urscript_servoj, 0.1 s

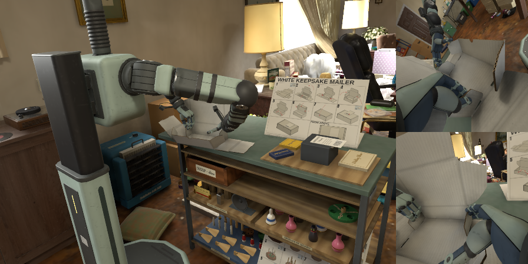R joints 71 54 69 99 -3 -1 -34, 507 -105 796, -9 84 -53, 99 2 -13, 81, tips 13 -24 96, 18 102 96, 3 103 97, -10 103 94. L joints 85 34 71 81 35 -17 -124, 519 95 771, 7 2 -100, -7 100 1, 0, tips 13 -33 104, 18 -43 105, 3 -41 104, -10 -39 101. Torso joints 700. Base. Camera -503 -949 1283, 68 65 -35, 66 -74 -9
servoj([1.2399, 0.9450, 1.2098, 1.7204, -0.0494, -0.0165, -0.5953]) # right
rq_move(0) # right
set_thumb([0.013, -0.024, 0.096]) # right
set_index([0.018, 0.102, 0.096]) # right
set_middle([0.003, 0.103, 0.097]) # right
set_ring([-0.010, 0.103, 0.094]) # right
servoj([1.4787, 0.5865, 1.2305, 1.4192, 0.6153, -0.3045, -2.1682]) # left
rq_move(255) # left
set_thumb([0.013, -0.033, 0.104]) # left
set_index([0.018, -0.043, 0.105]) # left
set_middle([0.003, -0.041, 0.104]) # left
set_ring([-0.010, -0.039, 0.101]) # left
set_torso([0.700])
set_base([0.000, 0.000, 0.0000])

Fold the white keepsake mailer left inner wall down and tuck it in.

servoj([1.2559, 0.9265, 1.2075, 1.6664, -0.0325, -0.0829, -0.5941]) # right
set_thumb([0.013, -0.023, 0.096]) # right
set_middle([0.003, 0.103, 0.098]) # right
set_ring([-0.010, 0.103, 0.095]) # right
servoj([1.4779, 0.5855, 1.2299, 1.4181, 0.6143, -0.3045, -2.1695]) # left
set_thumb([0.014, -0.057, 0.093]) # left
set_index([0.017, -0.028, 0.096]) # left
set_middle([0.004, -0.036, 0.102]) # left
set_ring([-0.010, -0.037, 0.100]) # left
set_base([0.000, 0.000, -0.0001])
